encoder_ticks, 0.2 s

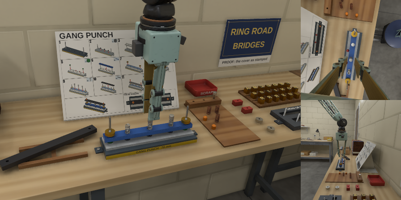R joints -26 45 91 0 44 -64, 795 372 119, 0 0 -100, -100 0 0, 32. Torso joints 162. Camera 142 645 533, 81 -33 -48, -35 -94 6
1752,2555,3084,2047,2550,1319,32,162

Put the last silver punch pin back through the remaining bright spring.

1771,2538,3074,2047,2578,1299,32,162
